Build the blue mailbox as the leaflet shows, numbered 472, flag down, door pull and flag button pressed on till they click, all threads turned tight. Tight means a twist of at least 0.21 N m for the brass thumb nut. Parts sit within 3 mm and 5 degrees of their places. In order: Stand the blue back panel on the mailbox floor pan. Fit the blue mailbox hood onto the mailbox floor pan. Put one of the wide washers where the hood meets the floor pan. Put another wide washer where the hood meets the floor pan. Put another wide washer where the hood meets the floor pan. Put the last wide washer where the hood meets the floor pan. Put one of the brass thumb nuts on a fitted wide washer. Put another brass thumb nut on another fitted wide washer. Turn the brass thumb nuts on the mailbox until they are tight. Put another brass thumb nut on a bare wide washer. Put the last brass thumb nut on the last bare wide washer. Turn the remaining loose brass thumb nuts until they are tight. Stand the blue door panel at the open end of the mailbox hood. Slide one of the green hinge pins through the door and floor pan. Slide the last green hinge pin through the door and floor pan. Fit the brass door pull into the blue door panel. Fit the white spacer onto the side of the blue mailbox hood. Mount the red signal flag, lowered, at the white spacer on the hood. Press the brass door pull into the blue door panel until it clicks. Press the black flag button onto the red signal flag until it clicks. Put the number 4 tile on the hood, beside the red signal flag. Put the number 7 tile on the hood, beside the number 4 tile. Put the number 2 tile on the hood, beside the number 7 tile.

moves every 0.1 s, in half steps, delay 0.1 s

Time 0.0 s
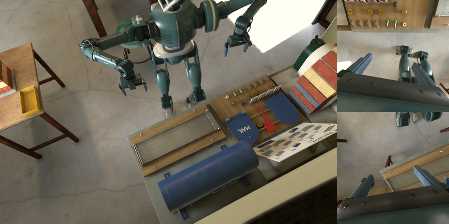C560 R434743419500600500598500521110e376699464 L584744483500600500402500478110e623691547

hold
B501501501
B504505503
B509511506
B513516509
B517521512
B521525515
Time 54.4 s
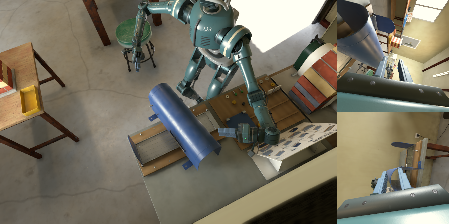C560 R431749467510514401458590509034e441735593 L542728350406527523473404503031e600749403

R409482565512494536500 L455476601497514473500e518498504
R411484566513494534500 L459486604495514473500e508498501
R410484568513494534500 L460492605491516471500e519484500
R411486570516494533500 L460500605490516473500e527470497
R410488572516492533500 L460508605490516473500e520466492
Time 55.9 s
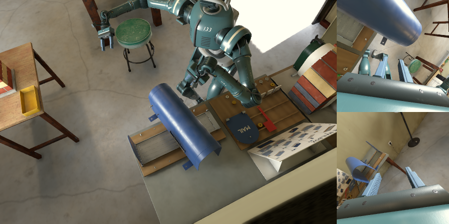C560 R379745509502550413410539520068e441723597 L510736429462589525431455557031e586733394

L500500500
hold
hold
B500499501
B500498503
B500496506
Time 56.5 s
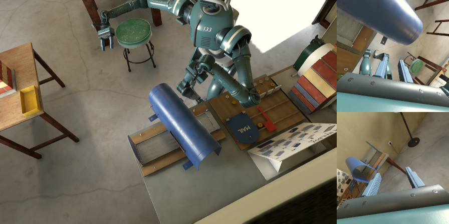C560 R379745509502550413410539520068e440723597 L510736429462589525431455557031e587733395

B500494508
B499493510
B499491512
B499490514
B499488516
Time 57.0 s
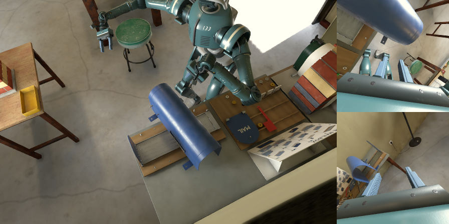C560 R378744506505550414409539517068e435723596 L511736431461589524429455554031e589733399

B499487519
B499485521
B499483523
B498482525
B498481527
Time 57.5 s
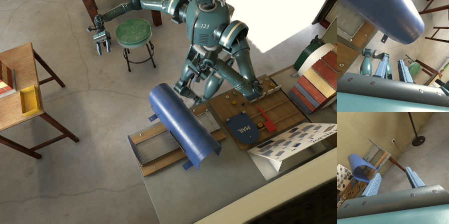C560 R375745499512550414408539510068e425723593 L514736434459589521425455549031e594733409

B498479529
B499478531
B499476533
B498475535
B498474537
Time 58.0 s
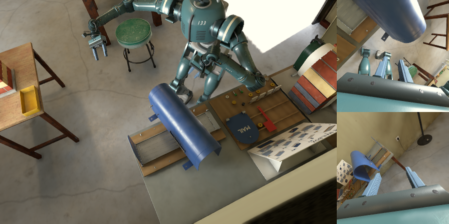C560 R372745489520550416408539501068e413723588 L516736439457589517421455541031e598733421

B498473539
B498471540
B498470541
B498469543
B498468545
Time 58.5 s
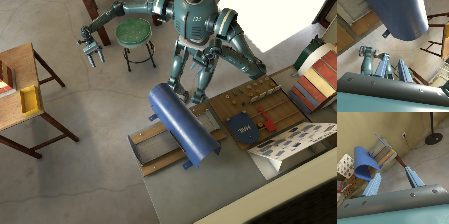C560 R369745474534550420409539486068e392723577 L520735447455589510415455528031e604733445

B498467547
B498465548
B498464549
B498464550
B498464551
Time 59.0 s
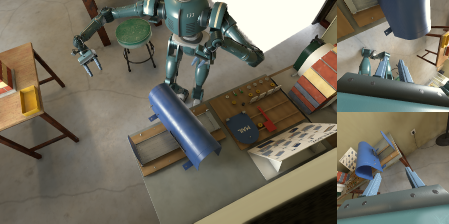C560 R369745457547550427413539470068e373723562 L522735457454589502412455513031e605733469

B498462553
B498461554
B498461555
B498461555
B498460556
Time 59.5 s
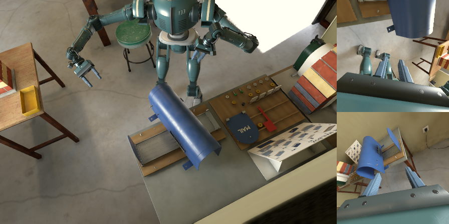C560 R372745439559550437419539456068e359723546 L522735466455589493411455497031e603733491

B498459557
B498458558
B498458558
B498458558
B498458558
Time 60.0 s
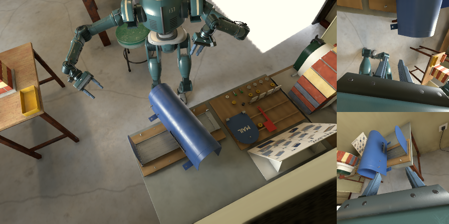C560 R380745418572550452432539438068e342723516 L520736479458589483414455476031e591733524

B498458559
B498458560
B498457560
B498457560
B498457559
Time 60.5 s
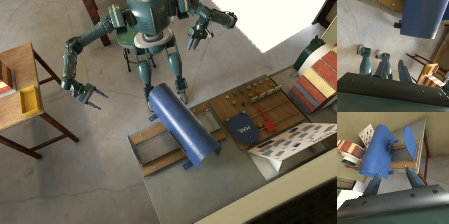C560 R392745400581550469447539425068e333723487 L516736490462589474421455458031e575733550

B498458559
R502500501 B498458559
B498458558
B498458558
B498458558
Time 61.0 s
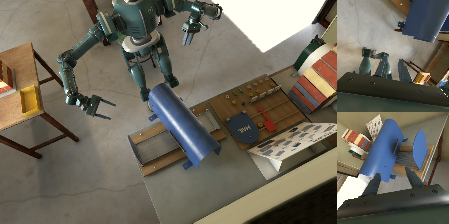C560 R408745385586550487464539415068e331723458 L509736500469589467432455442031e554733571

B498459557
B498460556
B498460556
B498460555
B498461554
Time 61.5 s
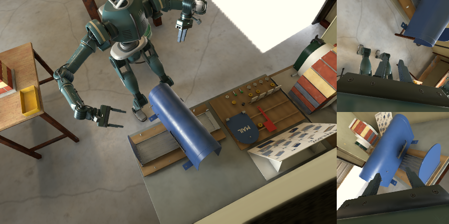C560 R426745375586550505483539410068e336723430 L501736508476589461446455429031e530733586

B499462553
B499463552
B498464550
B497465549
B498466548
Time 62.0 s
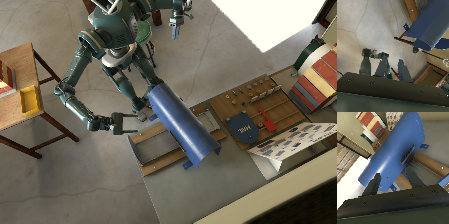C560 R443745368584550522501539408068e344723405 L492736513484589457460455420031e506733596

B498467547
B498467546
B498468544
B498470542
B498471540
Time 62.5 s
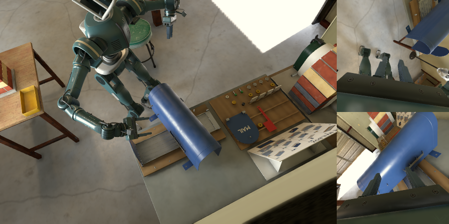C560 R458745366579550534515539409068e354723389 L484735516491589455473455415031e488733600

B498472539
B499473538
B499475536
B498476533
R500500500 B498477531
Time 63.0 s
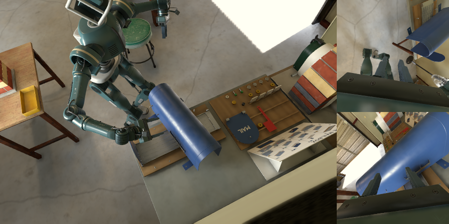C560 R474745365573550546529539412068e368723371 L476736518498589454486455412031e465733602

B498478530
B499480528
B499482526
B499483524
B498485522
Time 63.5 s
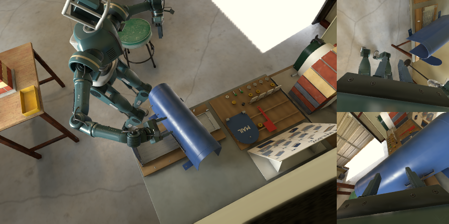C560 R484745366568550554537539416068e378723362 L470736519503589454496455411031e451733601

B498486519
B499488517
B500489515
B499491513
B499492511
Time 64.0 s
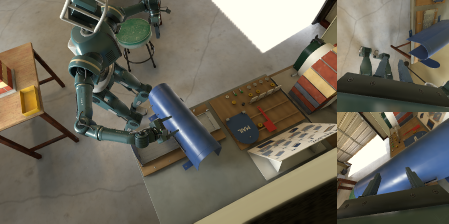C560 R491745368564550558543539419068e384723356 L466736519506589455501455411031e443733599

B499494509
B500495506
B500497504
hold
hold
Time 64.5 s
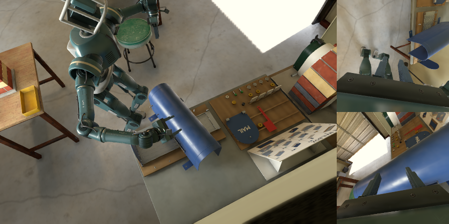C560 R493745368563550559545539420068e386723355 L465736519507589455504455411031e440733599

hold
hold
R499518455485496501500 L484516462511510493500e528492474
R499540413468492499500 L467532427521518488500e559480441
R499566402461490501500 L459540407525524483500e571470428
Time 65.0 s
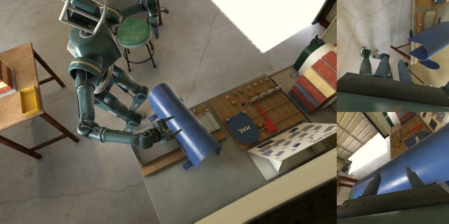C560 R493746365562553558546536419068e387723355 L464737516507590457501457410031e442733597

R495584420461490503500 L462540410522524480500e565464419
R492596444462490505500 L465540415519524477500e559466413
R492604463463490508500 L465542415517524476500e554484402
R495600479469492510500 L467544414513526477500e543498397
R499582491473494510500 L469544415509526476500e534490400
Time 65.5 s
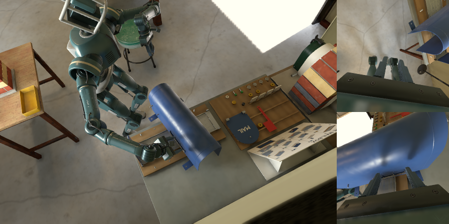C560 R491771346554574540554507416068e395727357 L453749490518595475472481406031e461725569

R501556498482496508500 L473544416505526474500e525478407
R501534503490498505500 L473546414501526473500e517490406
R503516503495500502500 L476546413497526471500e510508412
R502506501 L478548413495526473500e502518416
L482548415490526473500e497520427
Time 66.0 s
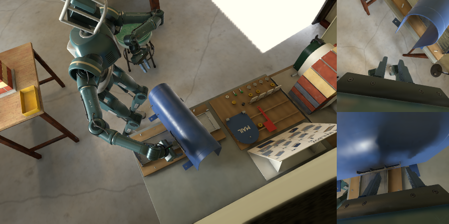C560 R492782345549581532556499417068e397729358 L447761467536589472448495415031e465724544

L484550414488528474500e493526438
L488552415485528476500e487540448
L492552416485526478500e487542459
L499554419482524479500
L505552421480524480500
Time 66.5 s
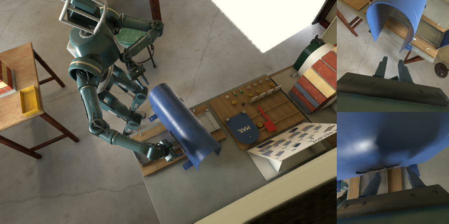C560 R492782345549581532556499417068e397729358 L444775445546576454428501430031e462733530

L511546434480522484500
L514538448483518488500
L515526465487512493500
L511516481492508497500
L507508492
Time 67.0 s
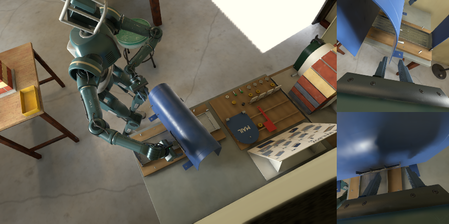C560 R492782345549581532556499417068e397729358 L447785431546563437418502442031e460740529

L503504497
L503500499500500500500
L500500500
hold
hold
hold
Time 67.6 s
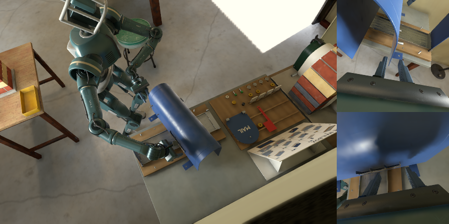C560 R492782345550581533556499417068e397729358 L448786430545562436418502443031e460740529

hold
L502502501
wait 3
R507508505 L512510491e499498496
R514518507497500501500 L522518480e497502490
R517526511 L525524473e495506485
